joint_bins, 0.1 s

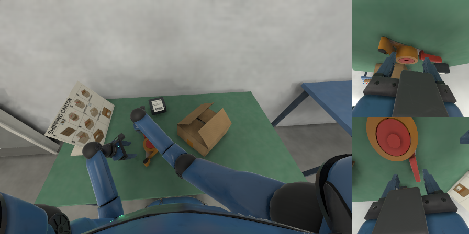R joints -41 35 68 -7 -90 -150, 558 155 108, 25 5 -97, -17 99 0, 65. L joints 23 -7 119 34 -101 103, 431 231 101, 33 -46 -83, 88 46 9, 74. Torso joints 680. Base. Camera 104 -5 818, 61 -5 -79, -7 -100 0

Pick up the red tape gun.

127 131 116 130 138 121 175 128 128 128 128 128 128 201 128 128 128 128
